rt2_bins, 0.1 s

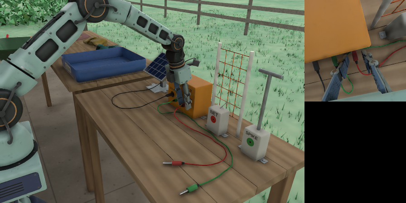R 706 102 935, 26 1 -97, 0 -100 -1, 42. Base. Camera 90 -678 1415, 45 78 -44, 86 -50 0

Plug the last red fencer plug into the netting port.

0 123 126 136 127 128 122 178 128 128 128
